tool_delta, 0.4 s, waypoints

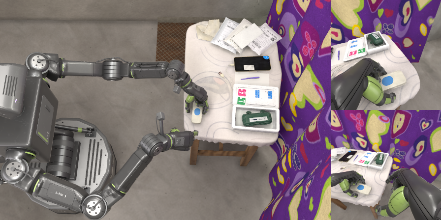R 29 1475 515, 8 83 54, 99 -1 -14, 45, tips 15 6 124, 15 87 125, 6 44 74, -10 41 66, -21 39 60. L 83 1595 648, -6 88 -47, -99 0 12, 35, tips 16 -12 124, 15 -79 125, 7 -44 74, -10 -41 66, -21 -39 60. Camera 1610, -3 92 38, 100 3 0

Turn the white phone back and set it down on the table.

R500500500500500500499t500500500i500500500m500500500r500500500l500500500 L499500503500500500498t499501500i500508500m500500500r500500500l500500500
